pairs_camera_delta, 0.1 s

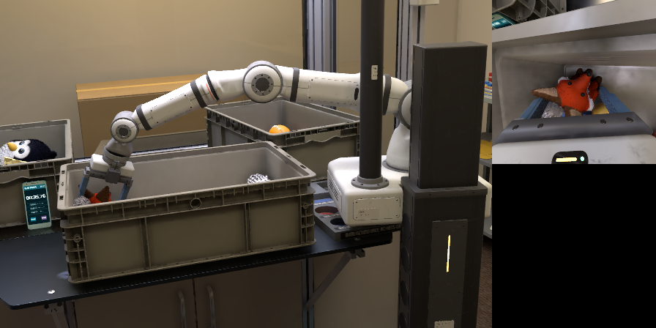R -395 97 1585, -37 87 34, 87 20 44, 98. Base. Camera 626, -5 -96 -28

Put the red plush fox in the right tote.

position x=-6 y=+13 z=+6 rotation rx=+0.0 ry=-0.1 rz=+0.1 | base forward=+0 left=+0 turn_left=+0.0
